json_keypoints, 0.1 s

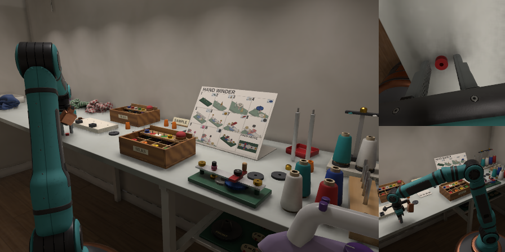R 192 689 819, 0 0 -100, 93 36 0, 38. Base. Camera 62 -814 1220, 51 82 -26, 85 -53 -1
{"arm": {"points": [192.7, 689.3, 938.8, 164.9, 678.6, 818.9, 219.3, 699.7, 818.7]}, "base": [0.0, 0.0, 0.000]}

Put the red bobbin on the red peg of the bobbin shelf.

{"arm": {"points": [192.5, 689.4, 934.4, 164.9, 678.9, 814.5, 219.3, 699.9, 814.3]}, "base": [0.0, -0.2, 0.000]}
